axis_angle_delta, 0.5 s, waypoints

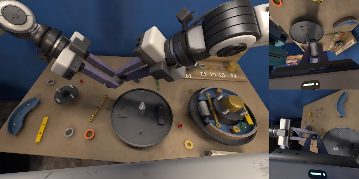R 395 8 237, 34 65 -68, -8 -70 -71, 24. L 401 41 206, -9 -70 -71, 99 -12 0, 28. Base. Head -4 54. Camera 143 -6 506, 58 -4 -81, -7 -100 0

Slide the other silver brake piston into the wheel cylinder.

right position: -0.4 -0.8 0.8; rotation: 0.12 0.84 0.53 0.5; gripper: 4.0
left position: -0.1 0.0 -0.1; rotation: 0.31 -0.80 -0.52 2.0; gripper: 0.0
base: 0.0 0.0 0.0
